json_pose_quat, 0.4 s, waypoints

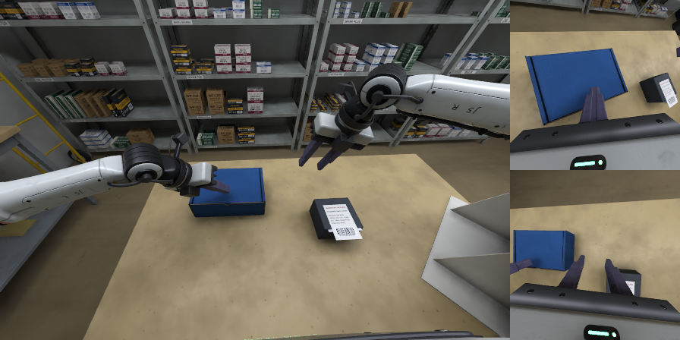R 518 -199 198, 25 18 -95, -10 -97 -22, 50. L 494 73 123, 36 -47 -80, -20 -88 43, 0. Base. Camera 151 -4 556, 70 -4 -72, -6 -100 0
{"right": {"position": [0.518, -0.199, 0.198], "rotation": [0.102, -0.985, 0.066, -0.122], "gripper": 0.050}, "left": {"position": [0.494, 0.073, 0.123], "rotation": [0.238, 0.948, -0.054, 0.203], "gripper": 0.000}, "base": [0.000, 0.000, 0.000]}

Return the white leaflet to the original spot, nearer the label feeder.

{"right": {"position": [0.481, -0.309, 0.225], "rotation": [-0.020, -0.980, 0.123, -0.157]}, "left": {"rotation": [0.238, 0.948, -0.054, 0.204]}}
